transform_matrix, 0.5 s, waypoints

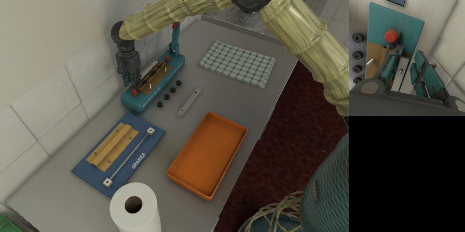R 874 -354 79, 0 0 -100, 95 -31 0, 28. Base. Camera 520 365 832, 15 -60 -78, -97 -23 -1
matrix: 0.312 0.950 -0.001 0.874 0.950 -0.312 0.002 -0.354 0.002 -0.002 -1.000 0.079; gripper: 0.028
base: 0.000 0.000 0.000

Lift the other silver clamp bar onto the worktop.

matrix: 0.314 0.950 -0.002 0.866 0.950 -0.314 0.002 -0.375 0.001 -0.002 -1.000 0.078
